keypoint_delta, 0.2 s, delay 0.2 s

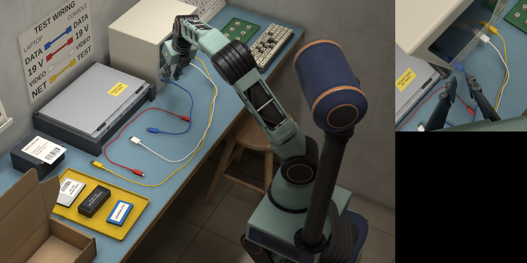R -41 1304 1699, -17 93 32, 88 0 47, 27. Base. Camera 1412, 2 68 74, 100 -4 0

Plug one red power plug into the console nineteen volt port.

R485501479534500530544500487 B500500500
